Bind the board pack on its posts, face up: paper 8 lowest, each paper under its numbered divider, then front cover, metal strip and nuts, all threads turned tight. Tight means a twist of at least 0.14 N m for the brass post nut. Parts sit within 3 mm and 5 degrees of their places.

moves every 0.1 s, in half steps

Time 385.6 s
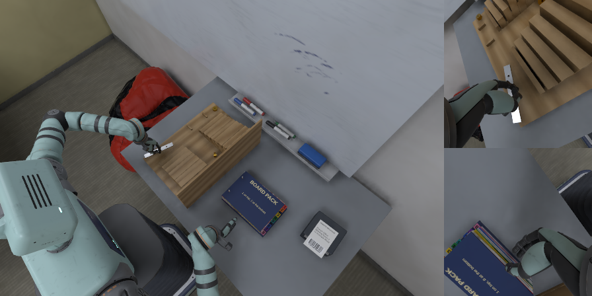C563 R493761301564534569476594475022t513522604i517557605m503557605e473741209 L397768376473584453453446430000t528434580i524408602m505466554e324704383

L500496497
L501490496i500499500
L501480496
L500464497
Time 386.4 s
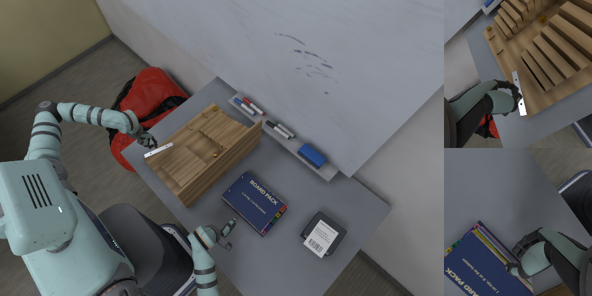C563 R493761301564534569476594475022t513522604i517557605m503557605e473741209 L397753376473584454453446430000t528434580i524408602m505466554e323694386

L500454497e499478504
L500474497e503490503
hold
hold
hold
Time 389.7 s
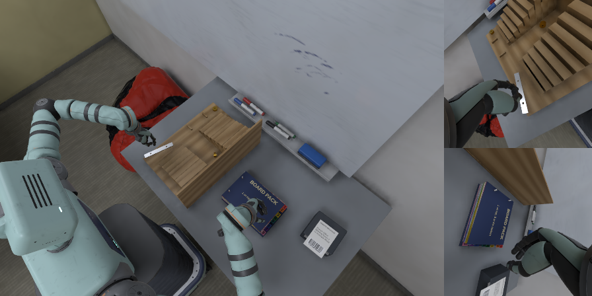C563 R519724299549584475515520597013t512526604i518552605m503552605e505703218 L397747375473584453453446430000t528434580i524408602m505466554e323690386

R528426511558586537500e517440496
R528422511558582534500e512442495
R528420511556578533500e509444492
R525420508555572532500e505448491
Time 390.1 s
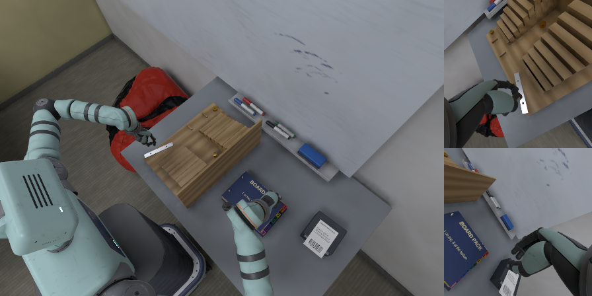C563 R523710302516598492564495576013t512526604i518552605m503552605e508690217 L397747375473584453453446430000t528434580i524408602m505466554e323690386

R522422506553564530500e502456491
R520426504549558527500e501460493
R520434502543550524500e501468493
R517442499537542522500e500474494
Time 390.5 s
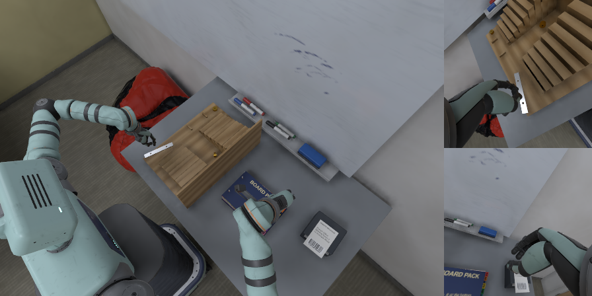C563 R529692305498595531595493530013t512526604i518552605m503552605e508680214 L397747375473584453453446430000t528434580i524408602m505466554e323691386

R513452498530534518500e498476493
R508460497524526513500
R504474495516516509500
R501486498509508505500
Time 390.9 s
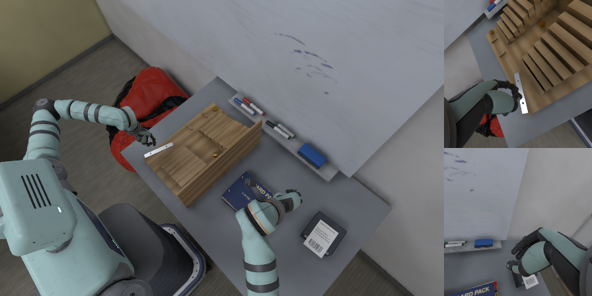C563 R531684305496588548599499510013t512526604i518552605m503552605e508676213 L397747375473584453453446430000t528434580i524408602m505466554e323690386

hold
hold
hold
hold
hold
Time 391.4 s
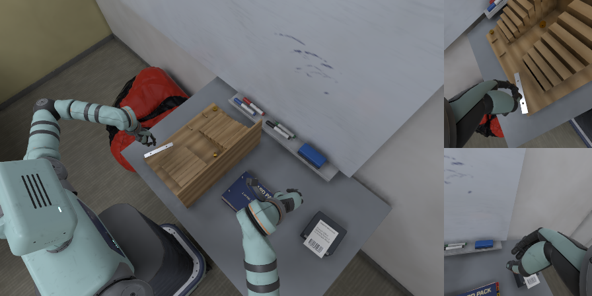C563 R531683305495587550600500508013t512526604i518552605m503552605e508676213 L397747375473584453453446430000t528434580i524408602m505466554e323690386

L498468499
L498438499
L498430499
L498436499
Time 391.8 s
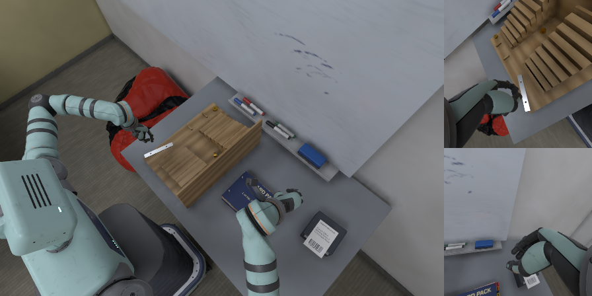C563 R531683305495587550600500508013t512526604i518552605m503552605e508676213 L397739375473584454453446430000t528434580i524408602m505466554e323683387

L498460499
L498484499
hold
hold
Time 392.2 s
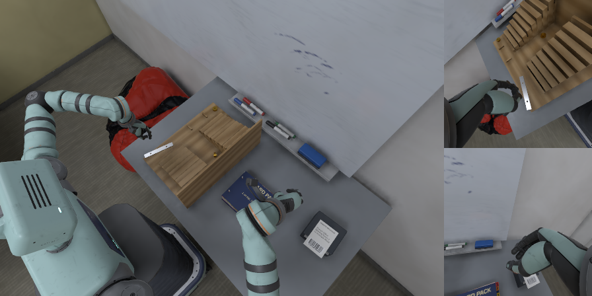C563 R531683305495587550600500508013t512526604i518552605m503552605e508676213 L397732375473584453453446430000t528434580i524408602m505466554e323680387

hold
hold
R498502499e500500500 L498504499e502506501
R500516500e503500497 L498516499e505504504
R500532500e504512495 L500532500e506508508
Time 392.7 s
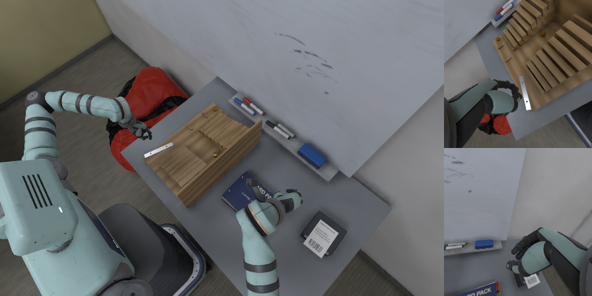C563 R531685306496587550600500508013t512526604i518552605m503552605e508675212 L397734375473584453453446430000t528434580i524408602m505466554e323680388

R503546500499500502500e505526497 L502544501497500500500e508522509
R503552500e504530495 L502550501e506530508
R498546499e504528495 L498546499e505528507
R497538497e504528498 L497538497e505528507
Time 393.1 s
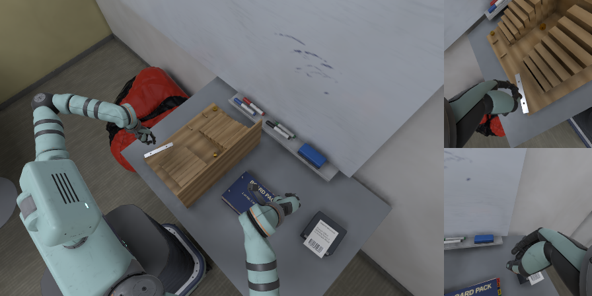C563 R532697306495587549600501508013t512526604i518552605m503552605e509681211 L397745376472583452454445431000t528434580i524408602m505466554e324686389

R495532496e506528500 L495534496e505530507
R498532496e506530500 L498534499e505530507
R498534499e506532502 L498534499e505530507
R498526499e504528501 L498526499e503526505
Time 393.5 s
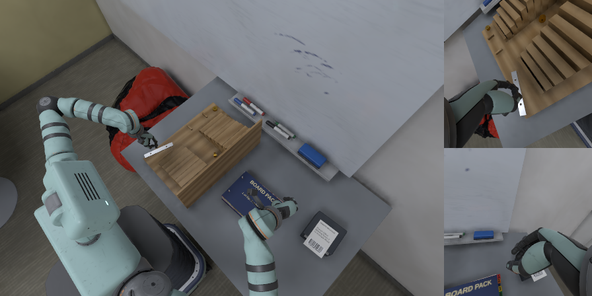C563 R532704306495587549600501508013t512526604i518552605m503552605e509688210 L397753376472584452453445431000t528434580i524408602m505466554e324692390

R495518496501500498500e503524500 L497520497e502524504
R494504495e503520503 L497508497503500500500e502516501
R494494495
hold
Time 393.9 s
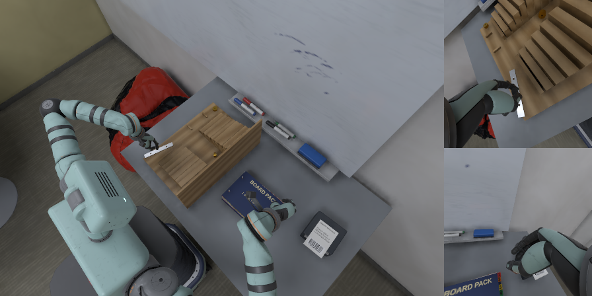C563 R531708305496587550600500508013t512526604i518552605m503552605e509691209 L397757375473584454453446430000t528434580i524408602m505466554e324695390

hold
hold
hold
Lt500502502i500500501
